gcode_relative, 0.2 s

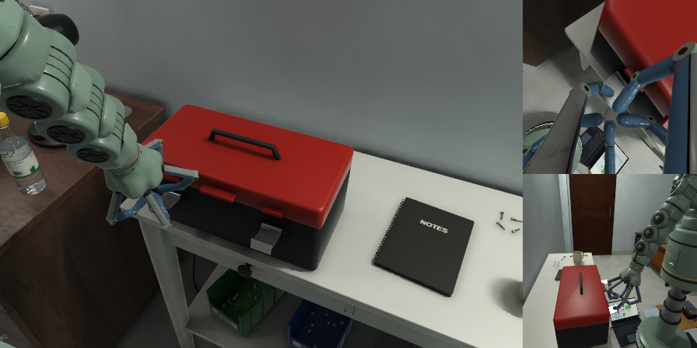R 532 227 114, 42 12 -90, 2 -99 -12, 10, tips 0 1 190, 15 -5 133, 9 13 133, -9 13 133, -15 -5 133. Camera 93 -210 703, 67 33 -67, 44 -90 -1

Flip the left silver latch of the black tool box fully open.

G91 G1 X0.6 Y-0.5 Z1.6 A0.0 B0.0 C0.0 S9.1
